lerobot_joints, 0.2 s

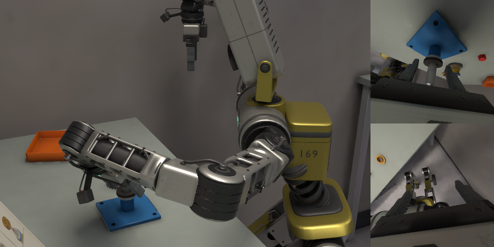R joints 1 136 47 109 -29 104 -132, 250 -220 230, 0 0 -100, 0 -100 0, 110. L joints 122 68 -111 94 141 -98 93, 369 275 68, -29 -54 -79, 88 -47 0, 66. Torso joints 222. Base. Camera 159 1212 607, 7 -92 -38, -100 -8 -1
{"right_j1.pos": 0.9, "right_j2.pos": 136.0, "right_j3.pos": 46.6, "right_j4.pos": 109.3, "right_j5.pos": -28.8, "right_j6.pos": 104.4, "right_j7.pos": -131.7, "right_grip.pos": 100, "left_j1.pos": 121.6, "left_j2.pos": 67.9, "left_j3.pos": -110.6, "left_j4.pos": 94.2, "left_j5.pos": 140.6, "left_j6.pos": -98.3, "left_j7.pos": 92.6, "left_grip.pos": 60, "t1.pos": 222.2, "forward.pos": 0.0, "left.pos": 0.0, "turn_left.pos": 0.0}

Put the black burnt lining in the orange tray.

{"right_j1.pos": 0.9, "right_j2.pos": 136.0, "right_j3.pos": 46.6, "right_j4.pos": 109.3, "right_j5.pos": -28.8, "right_j6.pos": 104.4, "right_j7.pos": -131.7, "right_grip.pos": 100, "left_j1.pos": 121.6, "left_j2.pos": 67.8, "left_j3.pos": -110.5, "left_j4.pos": 94.1, "left_j5.pos": 140.7, "left_j6.pos": -98.4, "left_j7.pos": 92.6, "left_grip.pos": 23, "t1.pos": 222.2, "forward.pos": 0.0, "left.pos": -0.1, "turn_left.pos": 0.0}
